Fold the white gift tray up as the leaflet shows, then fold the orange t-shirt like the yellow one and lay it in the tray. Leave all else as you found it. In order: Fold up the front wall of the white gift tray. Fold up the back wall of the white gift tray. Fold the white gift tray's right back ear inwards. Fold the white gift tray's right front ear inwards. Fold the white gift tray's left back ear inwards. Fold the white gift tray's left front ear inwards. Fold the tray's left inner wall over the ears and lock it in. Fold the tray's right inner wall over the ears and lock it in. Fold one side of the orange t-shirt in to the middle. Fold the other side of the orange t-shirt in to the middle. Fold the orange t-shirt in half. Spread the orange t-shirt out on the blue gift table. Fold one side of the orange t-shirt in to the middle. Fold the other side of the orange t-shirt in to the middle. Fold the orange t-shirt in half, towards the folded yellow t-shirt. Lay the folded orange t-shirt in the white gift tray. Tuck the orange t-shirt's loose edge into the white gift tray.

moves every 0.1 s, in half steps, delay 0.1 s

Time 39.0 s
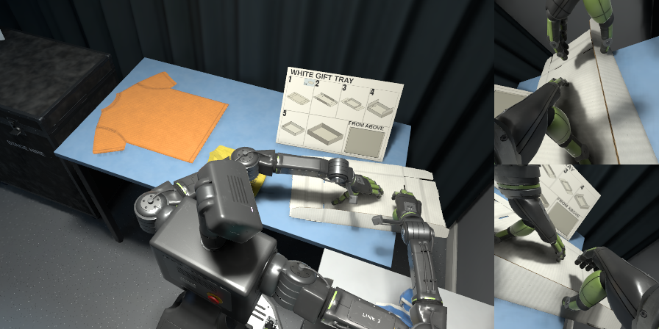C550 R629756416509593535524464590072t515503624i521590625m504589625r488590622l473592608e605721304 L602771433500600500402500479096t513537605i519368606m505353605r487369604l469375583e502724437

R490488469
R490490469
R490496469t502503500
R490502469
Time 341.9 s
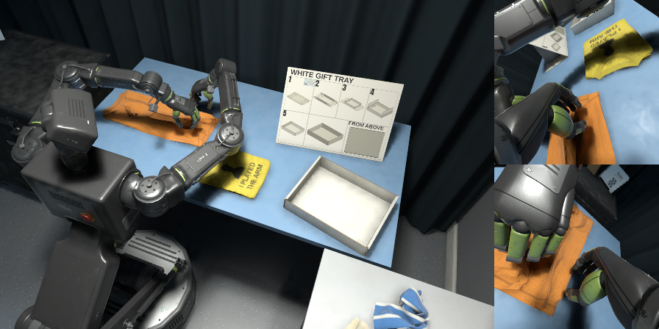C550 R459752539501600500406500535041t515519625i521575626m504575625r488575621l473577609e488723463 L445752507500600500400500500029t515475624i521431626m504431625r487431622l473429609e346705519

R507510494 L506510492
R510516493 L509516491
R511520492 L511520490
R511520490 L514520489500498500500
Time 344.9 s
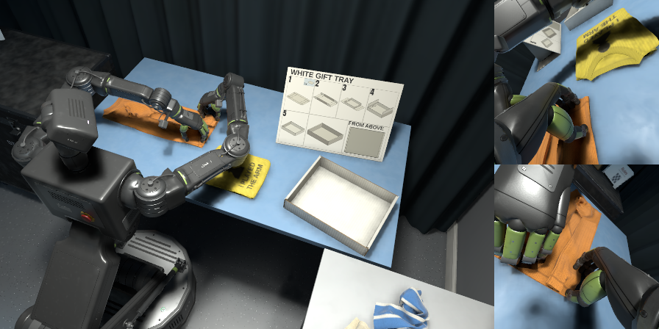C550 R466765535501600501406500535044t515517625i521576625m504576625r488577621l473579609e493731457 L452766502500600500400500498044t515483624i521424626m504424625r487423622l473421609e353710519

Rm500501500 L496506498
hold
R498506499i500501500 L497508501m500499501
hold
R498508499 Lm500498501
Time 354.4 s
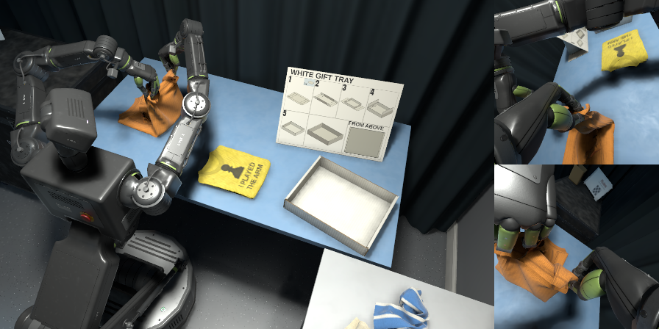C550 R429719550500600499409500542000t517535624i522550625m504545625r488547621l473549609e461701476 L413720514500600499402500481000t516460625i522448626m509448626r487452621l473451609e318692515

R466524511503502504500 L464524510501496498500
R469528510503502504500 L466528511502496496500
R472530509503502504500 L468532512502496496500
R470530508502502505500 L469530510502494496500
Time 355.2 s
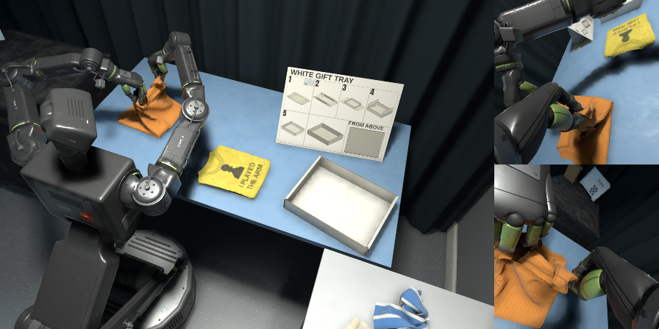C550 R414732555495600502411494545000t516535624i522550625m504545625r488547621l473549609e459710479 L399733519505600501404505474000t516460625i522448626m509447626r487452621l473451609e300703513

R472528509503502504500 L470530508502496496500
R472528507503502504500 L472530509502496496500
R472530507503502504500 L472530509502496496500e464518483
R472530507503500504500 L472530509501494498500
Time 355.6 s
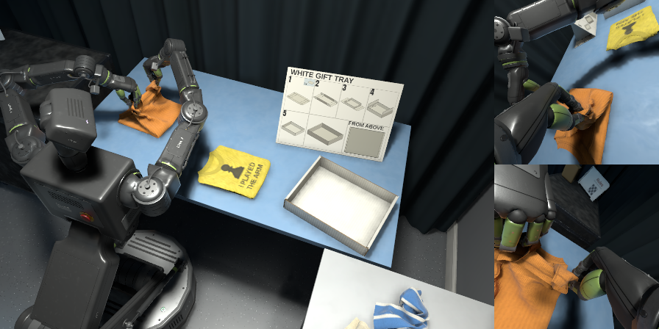C550 R408739558492600504412491546000t516535624i522550625m504545625r488547621l473549609e457715480 L392740522509600502405509471000t516460625i522448626m509447626r487452621l473451609e292709510

R474530508503500504500 L472528509501494498500
R474528508503502504500e489508506 L470528508502496496500
R472528509e486500502 L470528508502496496500
R470526508501502503500e480500506 L470528508501494498500
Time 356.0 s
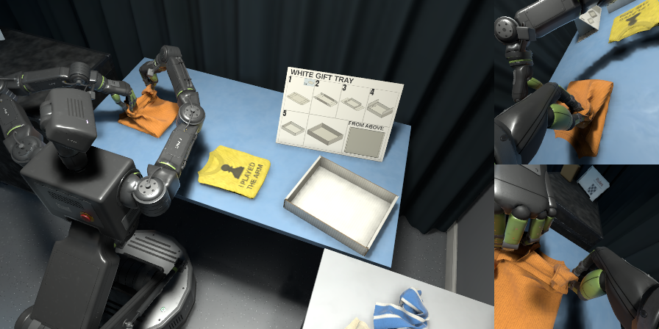C550 R401746560490599505412489547000t516535624i522550625m504545625r488547621l473549609e455718481 L385747525511599503406511467000t515460625i522448626m509447626r487452621l473451609e284713506

R472528509501502503500e481504502 L470528508501494498500
R473528510503504504500e485504504 L470528508501494498500
R470526508e477504507 L471526511501494498500
R472528509501502503500e474510503 L469528510501494498500
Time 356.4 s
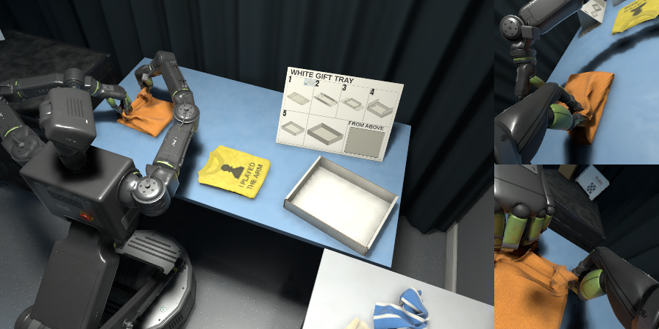C550 R394753563488599506414487548000t516535624i522550625m504545625r488547621l473549609e451719482 L379753527513599504408513463000t515460625i522448626m509447626r487452621l473451609e277717501

R472526509503504504500 L469528510501494498500
R473526510503506504500 L473526510504496497500
R477528507503506504500 L477528507504496497500
R482518505 L482520505
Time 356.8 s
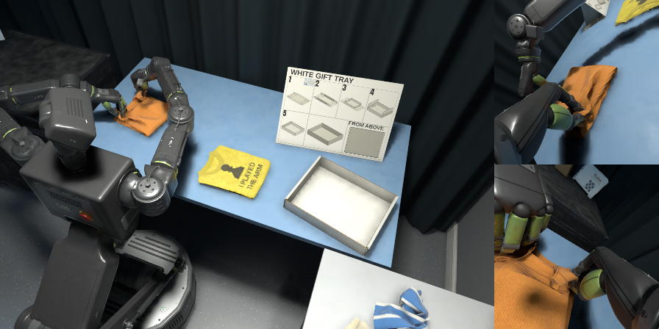C550 R388759565486599507415484551000t516535624i522550625m504545625r488547621l473549609e446721483 L373760530515599506410516460000t515460625i522448626m509447626r487452621l473451609e272720496

R490510502502504501500 L489512504
hold
R501502498
L501500498
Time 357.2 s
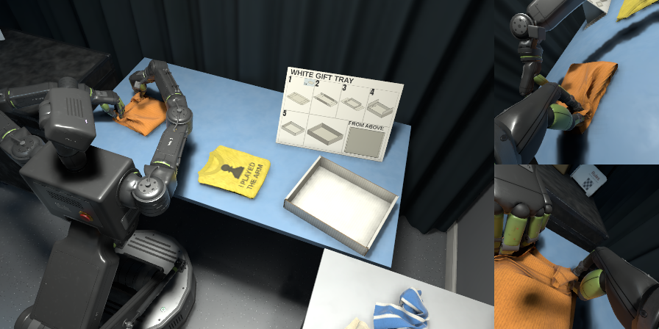C550 R386762566485599509417483553000t516535624i522550626m504545625r488547621l473549609e445723483 L370762531515599507410517459000t515460625i522448626m509447626r487452621l473451609e270721493

hold
Rt503533484m501492495 L499500497
R498498499t502524490i498488494m500500498r499506501l498506501 L497498496500498500500t503474487i498511494m496507495r500494501l498494501
R496496500502502501500t500503499i499507500m500514501r500513501l498516502 L495496496t500499497i499494499m496493499r499482502l498485501
R496496500t499487501i499519500m500524502r499523501l499522501 L495494497500498500500t500517500i499482500m497485500r499475502l499479500
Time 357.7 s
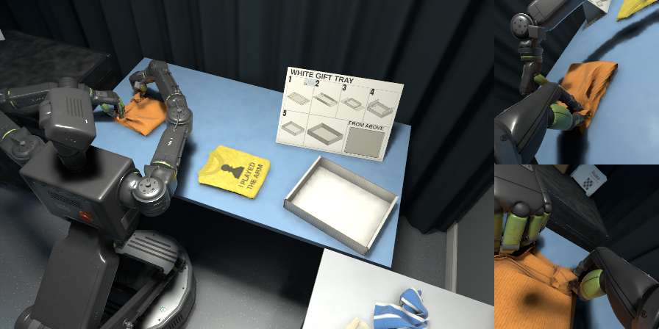C550 R386762566485599509417483553000t516535624i522550626m503545624r487548622l472550609e445723483 L370762531515599507410517459000t515460625i522447626m508447626r487451622l472450610e270721493

R497496501501502503500t499483501i499519500m501521501r500517500l501516500 L495496496500496500500t500521500m499487499r500482500l501480499
R496496500501502503500t499482501i500517499m500514500r501509499l501507499 L495496496t500519501i499485500m499486499r502492498l502488499
R496496500501504503500t499488500i500507500m500507500r501505499l501506499 L495496496500498500500t500507500i500494499m499492499r501498498
R496496500t499492500i500502500l501504499 L495496496m500496500
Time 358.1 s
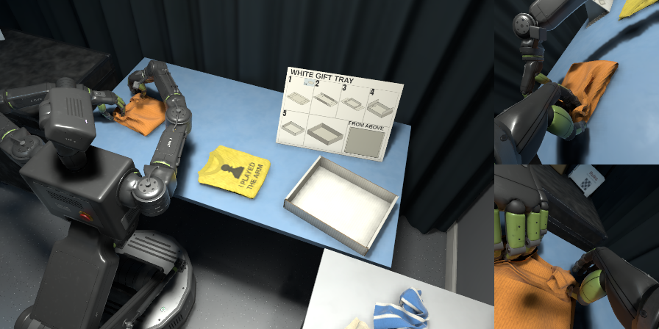C550 R384761567484598509418482554033t515522624i521571626m504569625r487569622l472571610e444724483 L369762530515599507411517457032t515477624i521430626m504432625r487428622l472426609e269722492

R496498498502502501500i500499500m500501500r500503500 L495496496500498500500r500499500
R496498500502502501500t500498500 L495496496
R496496500t501500500 L495496496500498500500
R496496500502502501500t501502500 L495496496
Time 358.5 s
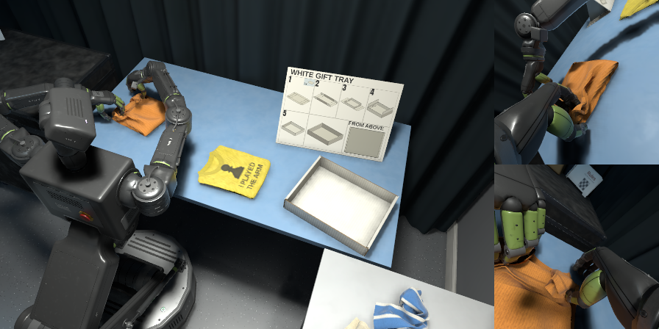C550 R383761568484598511419481556042t514516624i521572625m504572626r488573622l473575609e444724484 L367762530515599507412517456037t515479624i521427625m504427625r487427621l473425609e268722491

R496494500t501503500 L495496497502498501500
R496490500t500504500 L493490497501498503500
R496480498t500504500 L493480497499498502500
R499466497 L495466497498500504500
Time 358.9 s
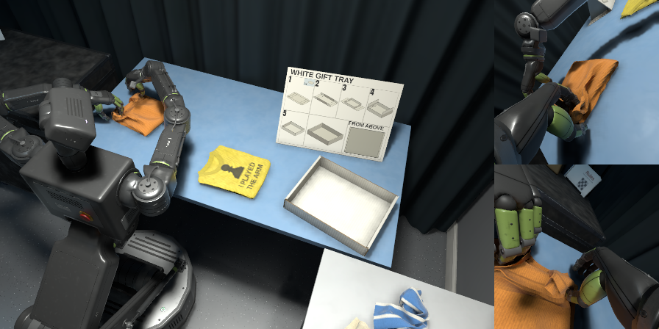C550 R382760568483598511420480556039t515518624i521572625m504572625r488573622l473575609e443723484 L366761530514599507412516454037t515479624i521427625m504427625r487427622l473425609e267722489

R502454496 L500454496497500507500
R513448491497496496500t500501500 L514448493497502507500
R527450484494490493500 L527450490497504507500
R536460479494486493500 L535460487497506507500
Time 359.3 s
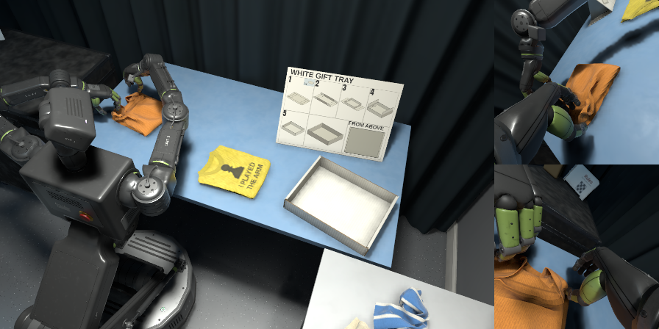C550 R383752568484598510419481555037t515521624i521572625m504572625r488573622l473575609e442719484 L366752529511599505412512455037t515479624i521427625m504428625r487427622l473425609e269719492

R540472477495486491500 L538472485497506505500
R542480476494486489500 L541480484497508505500
R543486474494486489500 L543486483497510507500e539478534
R549488475493486490500e516482494 L546490482497512507500e543478531
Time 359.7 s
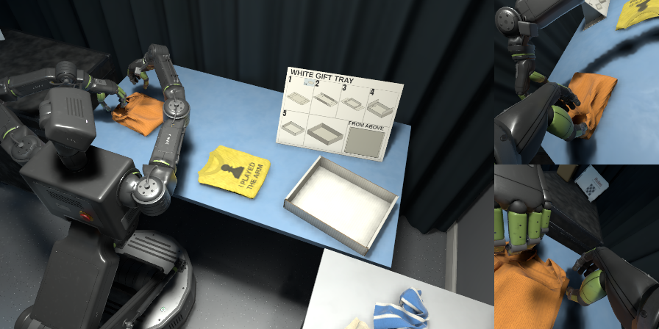C550 R391746563491599505412489547036t515521624i521572625m504572625r488573622l473575609e443714483 L373746526506600502409506459037t515479624i521427625m504428625r487427622l473425609e276715500

R554490474493486490500 L549492481499512506500e545480532
R552492474495486491500 L548494483497512505500
R553496472497486492500 L549494481498514504500
R553498472498486495500 L546496482499512502500
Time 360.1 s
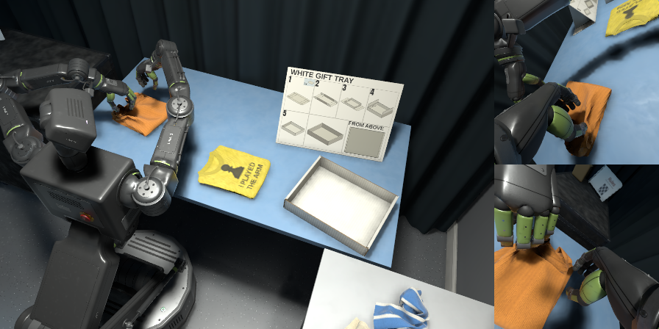C550 R402744558498600501407497538036t515521624i521572625m504572625r488573622l473575609e448711482 L383744523501600500406501467037t515479624i521427625m504428625r487427622l473425609e286710507

R550500473497486496500 L544500481499510502500
R548504474498488499500 L541506484500508500500
R542508476500490500500 L536510484500508500500
R534510480500494500500 L526508486500506500500
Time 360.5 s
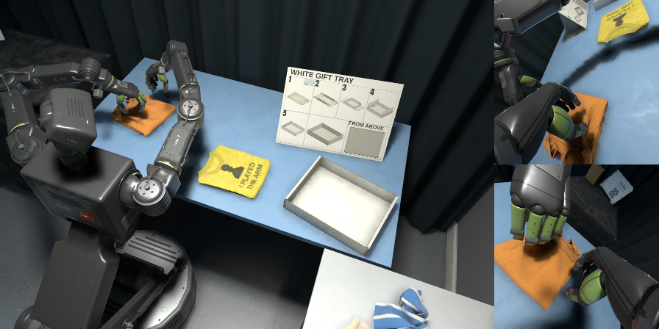C550 R413744553500600500404501528036t515521624i521572625m504572625r488573622l473575609e458712480 L393745519499600499403499475037t515479624i521427625m504428625r487427622l473425609e295709512

R522506486500496500500 L518504491
hold
R502498496 L502500496
hold
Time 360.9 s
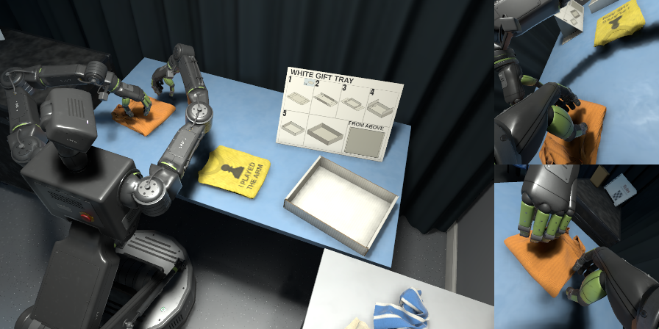C550 R419746550500600500403500525036t515521624i521572625m504572625r488573622l473575609e463714478 L397746518499600499403499478037t515479624i521427625m504428625r487427622l473425609e298709514

hold
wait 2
L503498499
R504498497
hold
